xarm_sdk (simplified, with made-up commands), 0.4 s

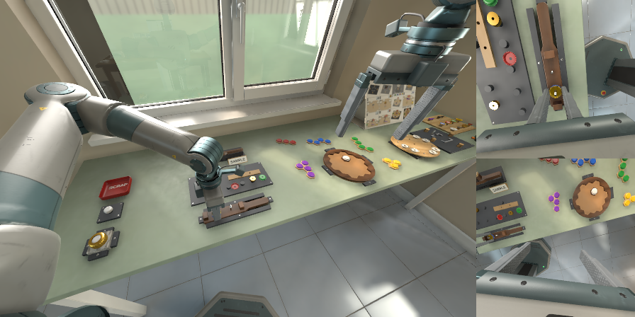R 501 -286 321, 0 0 -100, 0 -100 0, 128. L 414 110 30, 0 0 -100, -92 -39 0, 31. Camera 138 7 540, 73 7 -67, 9 -100 0
right.set_servo_cartesian([500.8, -285.9, 321.3, 180.0, 0.1, 0.0])
right.set_gripper_position(850)
left.set_servo_cartesian([413.7, 109.9, 30.5, 179.9, -0.1, -66.8])
left.set_gripper_position(208)

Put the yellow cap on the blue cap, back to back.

right.set_servo_cartesian([500.7, -286.1, 321.0, 180.0, 0.1, 0.0])
left.set_servo_cartesian([413.4, 110.3, 29.7, 179.9, -0.1, -66.8])
left.set_gripper_position(295)
